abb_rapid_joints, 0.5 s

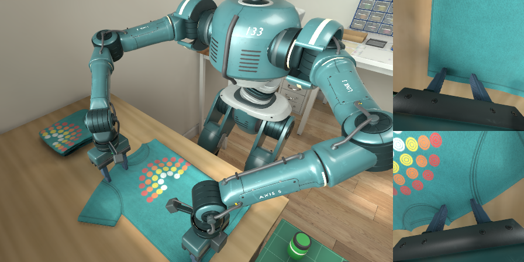R joints 83 27 -104 79 -93 72 -38, 519 -140 795, 0 -1 -100, 100 3 0, 55. L joints 88 39 -112 83 91 -67 -46, 517 233 795, 1 0 -100, -100 -1 -1, 55. Torso joints 359. Base. Camera 724 386 1390, -57 -51 -64, -66 75 0
T_ROB_R: MoveAbsJ [83.3,27.3,-104.1,79.3,-93.3,72.3,-38.4], vmax, fine, tool0;
T_ROB_R: g_MoveTo 54.8;
T_ROB_L: MoveAbsJ [88.0,39.1,-111.5,82.8,91.1,-66.8,-45.6], vmax, fine, tool0;
T_ROB_L: g_MoveTo 54.9;
Set_torso [359.4];
Set_base [0.0,0.0,0.0];

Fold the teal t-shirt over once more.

T_ROB_R: MoveAbsJ [82.9,27.2,-104.3,79.2,-93.5,71.9,-38.3], vmax, fine, tool0;
T_ROB_R: g_MoveTo 47.8;
T_ROB_L: MoveAbsJ [87.6,38.9,-111.6,82.4,91.0,-66.5,-45.7], vmax, fine, tool0;
T_ROB_L: g_MoveTo 47.9;
